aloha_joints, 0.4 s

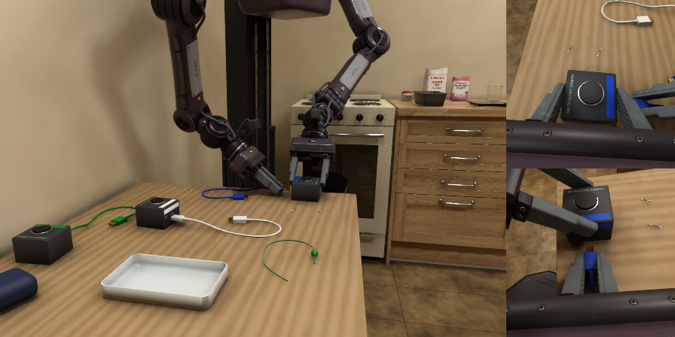R joints 4 53 -113 82 64 -7 -122, 186 -263 21, 71 29 -65, 38 -93 0, 15. L joints 30 1 -115 67 15 -20 -131, 257 -231 43, 28 -71 -64, -93 -38 1, 65. Torso joints 944. Base. Camera 741 -1051 306, -61 76 -24, 78 62 -1
[0.527, 0.022, -2.009, 1.162, 0.261, -0.356, -2.287, 0.59, 0.070, 0.932, -1.970, 1.425, 1.115, -0.122, -2.133, 0.13, 0.944, 0.000, 0.000, 0.000]

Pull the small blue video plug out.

[0.528, 0.021, -2.008, 1.160, 0.259, -0.358, -2.287, 0.50, 0.071, 1.051, -1.997, 1.612, 1.155, -0.113, -2.221, 0.00, 0.944, 0.000, 0.000, 0.000]
